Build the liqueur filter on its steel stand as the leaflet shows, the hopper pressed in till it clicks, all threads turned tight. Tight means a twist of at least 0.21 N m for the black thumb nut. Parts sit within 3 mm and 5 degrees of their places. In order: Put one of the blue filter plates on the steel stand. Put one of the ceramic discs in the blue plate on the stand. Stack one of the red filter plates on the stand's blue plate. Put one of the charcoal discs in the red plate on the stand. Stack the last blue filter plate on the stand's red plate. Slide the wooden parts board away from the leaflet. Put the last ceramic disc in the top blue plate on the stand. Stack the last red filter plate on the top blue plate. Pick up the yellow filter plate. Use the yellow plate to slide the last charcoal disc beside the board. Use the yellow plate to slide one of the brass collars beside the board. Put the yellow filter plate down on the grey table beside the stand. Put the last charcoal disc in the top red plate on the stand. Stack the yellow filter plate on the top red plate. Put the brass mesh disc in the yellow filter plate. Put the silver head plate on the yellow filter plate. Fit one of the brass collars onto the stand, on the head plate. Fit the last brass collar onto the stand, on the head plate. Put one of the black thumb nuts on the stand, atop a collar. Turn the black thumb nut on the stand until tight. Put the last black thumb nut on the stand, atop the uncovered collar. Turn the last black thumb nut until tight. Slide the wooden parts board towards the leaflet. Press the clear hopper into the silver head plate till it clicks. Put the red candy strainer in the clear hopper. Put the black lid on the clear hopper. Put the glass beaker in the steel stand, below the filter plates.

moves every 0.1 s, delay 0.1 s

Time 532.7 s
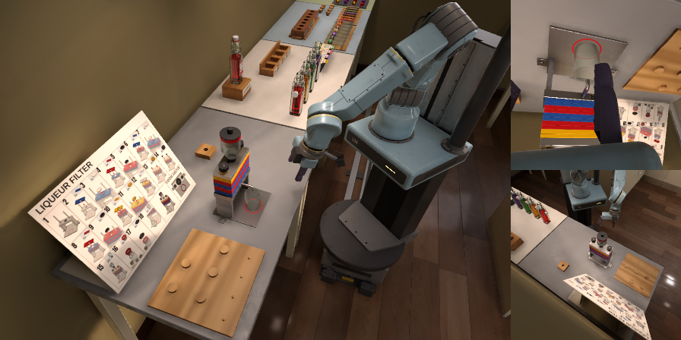C545 R530676419477597496516500401072e605578438

hold
hold
hold
hold
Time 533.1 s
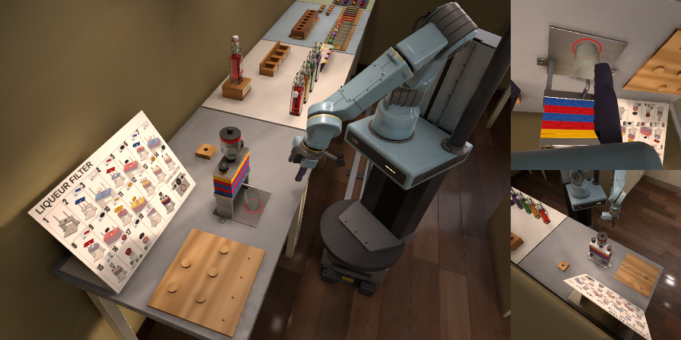C545 R530676419477597496516500401072e605578438

done
